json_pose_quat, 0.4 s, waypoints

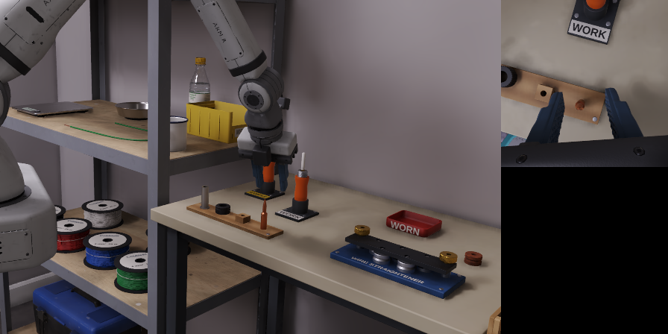R 616 -1 110, 31 27 -91, 66 -75 0, 42. Base. Camera 30 -1004 449, 45 85 -26, 89 -46 5
{"arm": {"position": [0.616, -0.001, 0.110], "rotation": [0.073, -0.914, -0.346, -0.197], "gripper": 0.042}, "base": [0.000, 0.000, 0.000]}

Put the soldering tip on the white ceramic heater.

{"arm": {"position": [0.583, -0.018, 0.094], "rotation": [0.071, -0.919, -0.333, -0.197]}}
